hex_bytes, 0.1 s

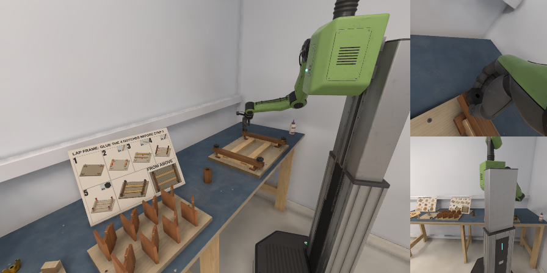R 290 479 1324, 1 100 5, 11 -5 99, 30, tips 15 24 124, 24 70 125, 6 70 125, -10 40 66. Base. Camera 567, -1 37 93, 100 3 0

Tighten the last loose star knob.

800800800800800800DA580E8427D67F67DA7F07F97DD7F0800800800800800800
